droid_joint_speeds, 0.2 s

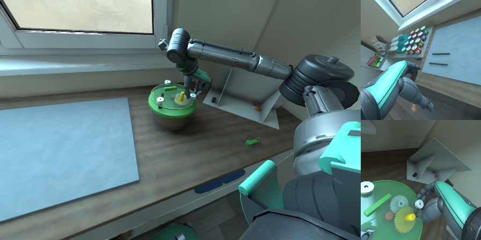R joints 112 66 -96 111 63 -115 123, 490 -376 156, 0 -3 -100, 7 -100 3, 29, tips 15 25 124, 23 68 125, 6 69 125, -10 42 59, -22 40 53. L joints 13 53 37 135 49 -116 37, 389 428 212, 0 0 -100, -86 -51 0, 96, tips 15 12 123, 21 -106 124, 4 -106 125, -13 -107 122, -28 -104 102. Torso joints 181. Base. Head -35 35. Camera 161 -50 449, 54 -47 -70, -56 -82 12

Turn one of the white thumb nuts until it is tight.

[0.00, 0.00, 0.00, -0.01, 0.00, 0.00, 0.00, 0.68, 0.000, 0.000, 0.000, 0.000, 0.005, 0.000, 0.000, 0.000, 0.000, 0.001, -0.007, 0.019, 0.004, -0.004, 0.015, 0.00, 0.00, 0.00, 0.00, 0.00, 0.00, 0.00, 0.00, 0.000, 0.000, 0.000, 0.000, 0.000, 0.000, 0.000, 0.000, 0.000, 0.000, 0.000, 0.000, 0.000, 0.000, 0.000, 0.000, 0.000, 0.000, 0.00, 0.00, 0.00]
